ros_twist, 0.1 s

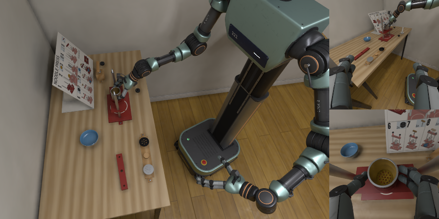R 614 -335 146, 65 -19 -74, -32 -95 -3, 65, tips 0 -42 145, 12 39 146, -12 40 146. L 445 302 254, 29 -86 -41, -96 -27 -11, 126, tips 0 75 145, 12 -74 147, -12 -74 147. Base. Camera 792 426 1152, -31 -45 -84, -87 50 5

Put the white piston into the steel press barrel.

right_twist: {linear: {x: 0.000, y: 0.000, z: 0.000}, angular: {x: 0.00, y: 0.00, z: 0.00}}
right_gripper: {position: 0.068}
right_thumb: {thumb_x: 0.000, thumb_y: 0.000, thumb_z: 0.000}
right_index: {index_x: 0.000, index_y: 0.005, index_z: 0.010}
right_middle: {middle_x: 0.000, middle_y: 0.000, middle_z: 0.000}
left_twist: {linear: {x: 0.000, y: 0.000, z: 0.000}, angular: {x: 0.00, y: 0.00, z: 0.00}}
left_gripper: {position: 0.126}
left_thumb: {thumb_x: 0.000, thumb_y: 0.000, thumb_z: 0.000}
left_index: {index_x: 0.000, index_y: 0.000, index_z: 0.000}
left_middle: {middle_x: 0.000, middle_y: 0.000, middle_z: 0.000}
cmd_vel: {linear: {x: 0.000, y: 0.000}, angular: {z: 0.00}}
